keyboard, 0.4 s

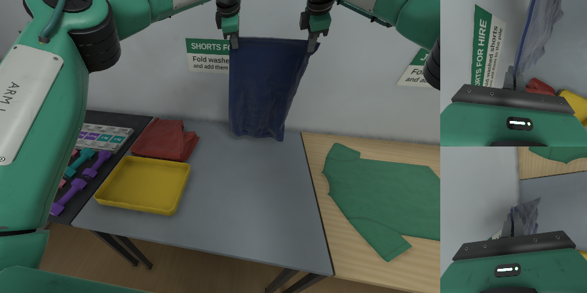R 307 175 678, 24 90 36, -5 39 -92, 3. L 53 175 718, 21 85 49, -5 51 -86, 3. Base. Head 9 43. Camera 1453, 0 69 73, 100 0 0

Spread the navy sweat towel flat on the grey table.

R> d3 f9 w13 i2 q1 x3 L> d2 f8 w14 i1 x3
